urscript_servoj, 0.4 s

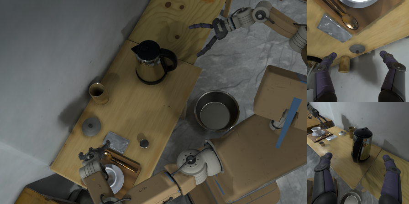R joints 71 21 -59 62 -53 18 137, 556 -18 269, 22 88 -42, 97 -24 0, 126, tips 0 -74 146, 0 74 147. L joints 74 101 -99 101 -30 -1 -1, 341 596 127, 54 -1 -84, 1 100 -1, 112, tips 0 65 146, 0 -64 147. Torso joints 479. Base. Camera -112 408 1513, 36 -10 -93, -42 -90 -7
servoj([1.2474, 0.3695, -1.0367, 1.0767, -0.9179, 0.3066, 2.3977]) # right
rq_move(0) # right
set_thumb([0.000, -0.074, 0.146]) # right
set_index([0.000, 0.074, 0.147]) # right
servoj([1.2874, 1.7656, -1.7325, 1.7701, -0.5312, -0.0116, -0.0229]) # left
rq_move(29) # left
set_thumb([0.000, 0.065, 0.146]) # left
set_index([0.000, -0.064, 0.147]) # left
set_torso([0.479])
set_base([0.000, 0.000, 0.0000])

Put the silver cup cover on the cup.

servoj([1.2470, 0.3704, -1.0358, 1.0792, -0.9183, 0.3062, 2.3984]) # right
servoj([1.2744, 1.4932, -1.6882, 1.5426, -0.5030, -0.0621, 0.0651]) # left
rq_move(28) # left
set_base([0.000, 0.000, -0.0003])
